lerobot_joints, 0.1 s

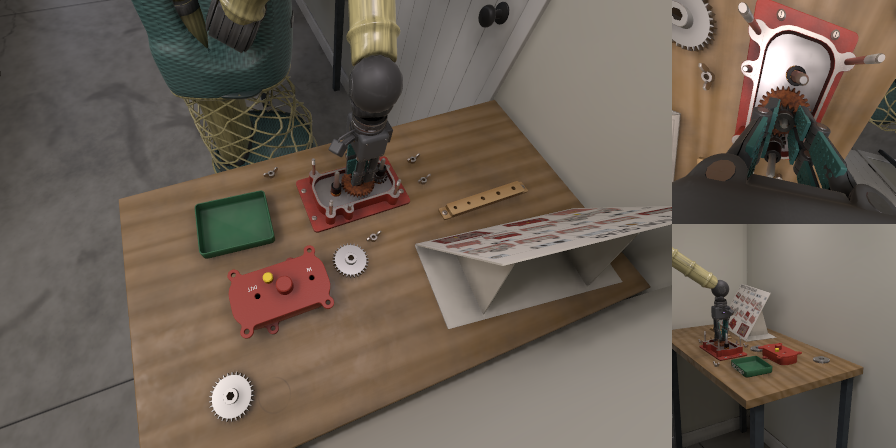R joints 149 3 -64 113 33 -55 -104, 429 -682 84, -1 0 -100, -39 92 0, 23. Torso joints 432. Base. Camera 370 -1129 672, 1 47 -88, 100 4 4
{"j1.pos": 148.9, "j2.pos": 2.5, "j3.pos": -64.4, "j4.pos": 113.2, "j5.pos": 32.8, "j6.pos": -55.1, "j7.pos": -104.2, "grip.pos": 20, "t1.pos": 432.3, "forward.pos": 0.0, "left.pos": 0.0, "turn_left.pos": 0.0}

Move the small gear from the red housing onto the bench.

{"j1.pos": 151.8, "j2.pos": 3.9, "j3.pos": -62.2, "j4.pos": 113.2, "j5.pos": 28.7, "j6.pos": -53.4, "j7.pos": -100.6, "grip.pos": 0, "t1.pos": 432.5, "forward.pos": 0.1, "left.pos": 0.0, "turn_left.pos": 0.0}
